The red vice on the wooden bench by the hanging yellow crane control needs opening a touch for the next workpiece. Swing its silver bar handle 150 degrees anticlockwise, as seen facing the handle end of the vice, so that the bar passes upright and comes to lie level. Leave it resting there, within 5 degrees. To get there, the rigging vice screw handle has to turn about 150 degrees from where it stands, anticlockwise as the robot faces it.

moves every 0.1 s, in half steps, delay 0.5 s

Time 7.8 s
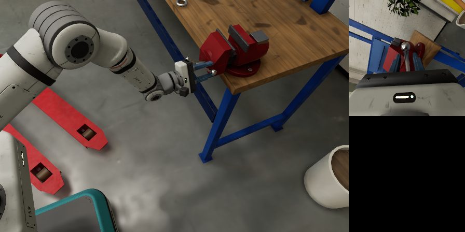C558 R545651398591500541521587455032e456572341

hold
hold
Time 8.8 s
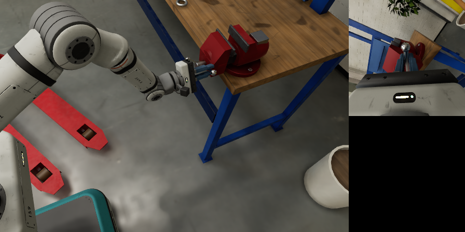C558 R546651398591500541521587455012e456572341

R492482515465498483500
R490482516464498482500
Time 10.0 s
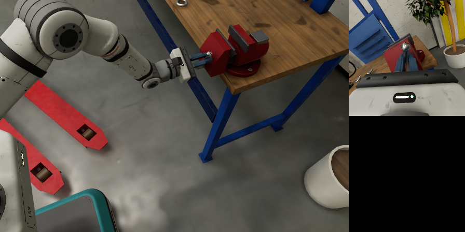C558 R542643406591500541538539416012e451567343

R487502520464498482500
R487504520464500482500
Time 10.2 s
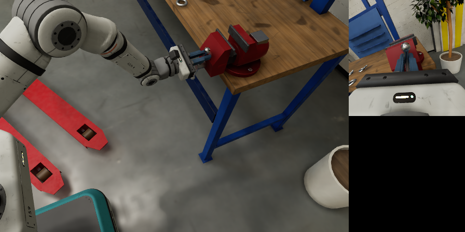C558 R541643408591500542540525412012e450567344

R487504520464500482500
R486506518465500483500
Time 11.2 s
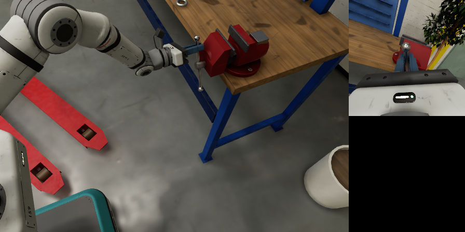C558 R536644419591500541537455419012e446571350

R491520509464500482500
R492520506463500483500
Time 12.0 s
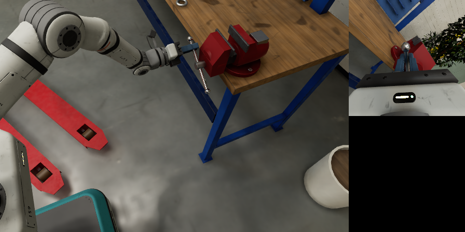C558 R533651426591500542521413455012e444579354

R496516495473500486500
R497512495480500490500
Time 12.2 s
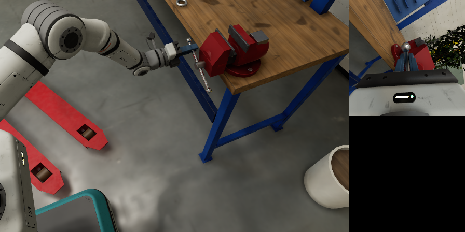C558 R532653427591500542516407466012e444581355

R497506495486500494500
R497502495
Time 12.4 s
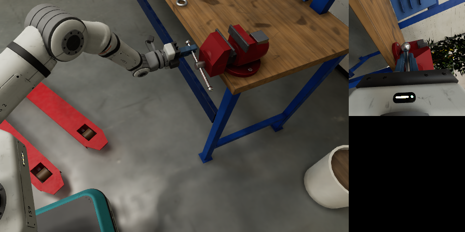C558 R532655427591500542511404476012e444583356

hold
hold
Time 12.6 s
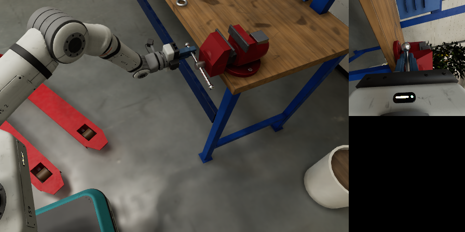C558 R532658428591500542504401491012e444585356

R497498495499500498528
hold
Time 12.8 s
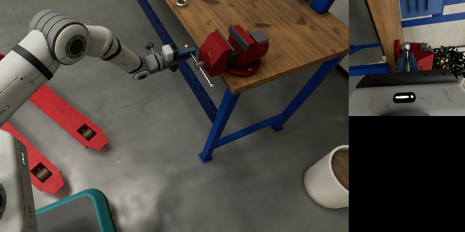C558 R532660428591500542501400499012e444586357

R497498495500500500500
hold
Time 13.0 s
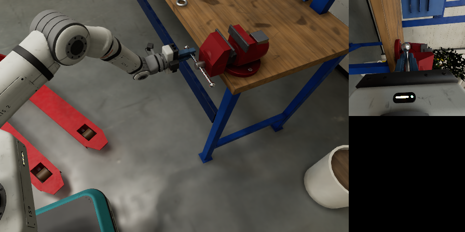C558 R532660428591500542500400501012e444587357

hold
hold
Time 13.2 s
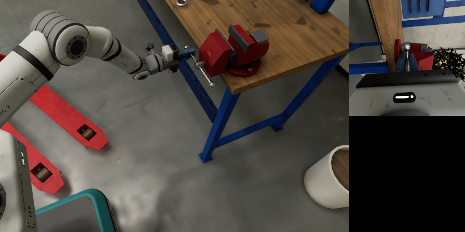C558 R532660428591500542500400502012e444587357

R495498498500500500510
R488500494
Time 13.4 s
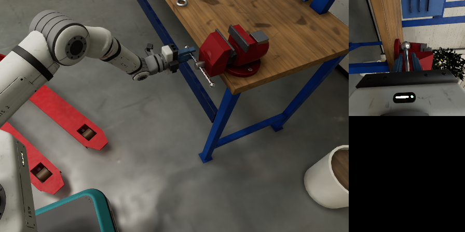C558 R531660427591500542499400502028e445587357

R471500485500500500525
R453498476
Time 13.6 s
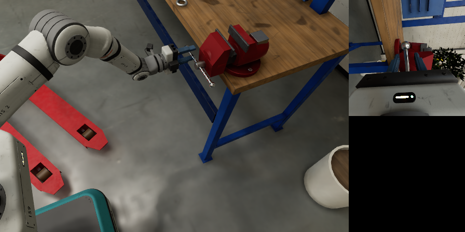C558 R531660427591500542500400502040e444586357

R436498469500500500529
R423500464
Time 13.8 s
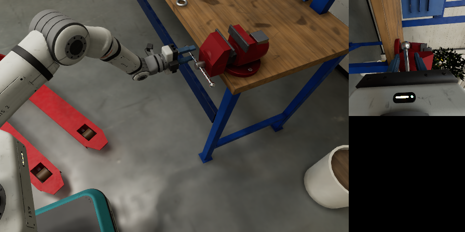C558 R531660427591500542499400502040e445586357

R420500463500500500526
R427498464
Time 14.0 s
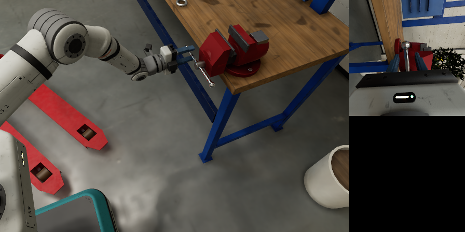C558 R530660426591500542500400502047e444586357

R444500472502502499523
R464500480
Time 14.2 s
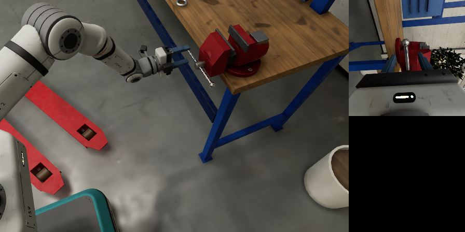C558 R524660424591500542500400502065e442583357

R480500490
hold
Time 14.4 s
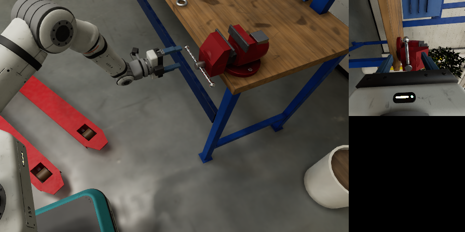C558 R515660420591501542500400502083e439579358

hold
hold
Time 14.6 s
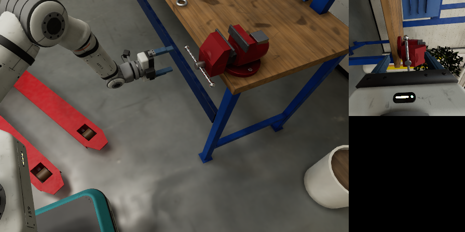C558 R508660417591500542500400502099e436575359

R500500500
hold
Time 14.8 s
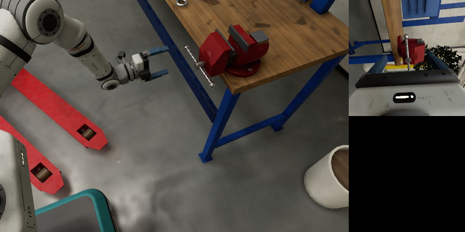C558 R505660415591500542499400501110e434574359

hold
hold
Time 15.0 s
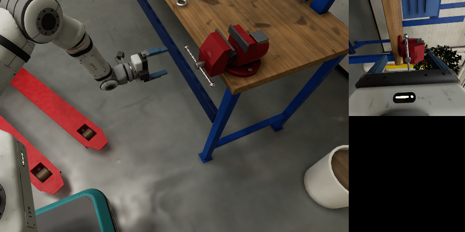C558 R504660415591500542499400501110e433574360

hold
hold
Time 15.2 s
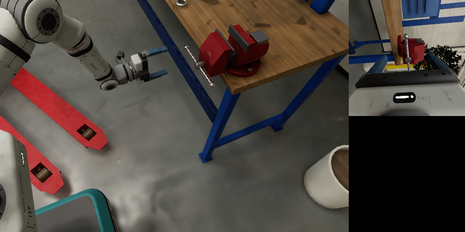C558 R504660415591500542499400501110e433574360

hold
hold
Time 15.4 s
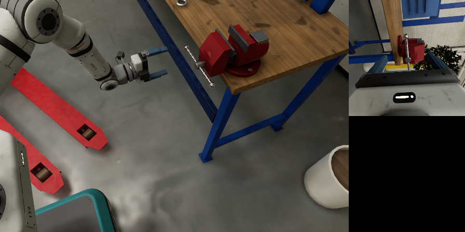C558 R504660415591500542499400501110e433574360

hold
hold
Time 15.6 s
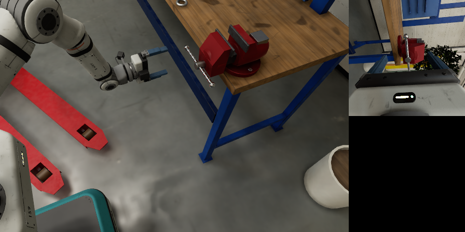C558 R504660415591500542499400501110e433574360

done
